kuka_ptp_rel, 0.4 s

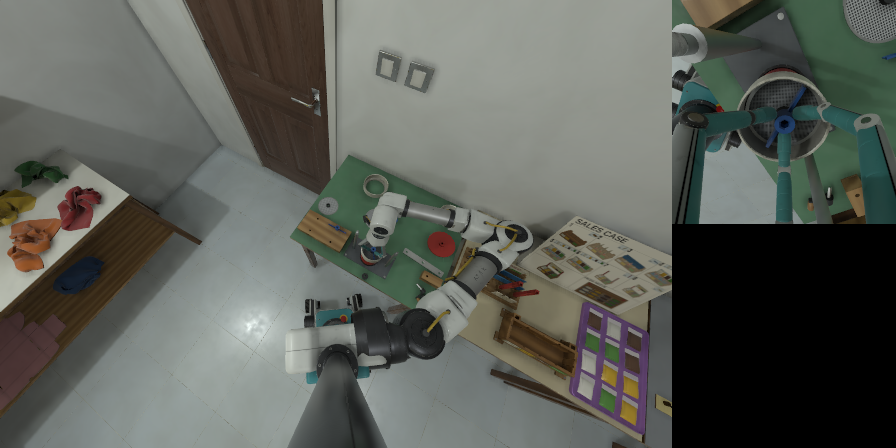R joints 92 61 -96 127 -95 87 -21, 359 -199 127, -2 -3 -100, -4 -100 3, 21, tips 0 -16 199, 14 9 200, -16 10 199. Torso joints 317. Base. Camera 88 -14 1079, 39 -3 -92, -9 -100 0

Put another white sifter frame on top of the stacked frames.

PTP_REL {A1 3.66, A2 5.20, A3 3.15, A4 -4.93, A5 4.85, A6 4.20, A7 -10.37}
GRIP(31.9)
SET_thumb({thumb_x 0.0, thumb_y -5.1, thumb_z 0.0})
SET_index({index_x 5.7, index_y 2.2, index_z 0.1})
SET_middle({middle_x -4.7, middle_y 2.2, middle_z 0.1})
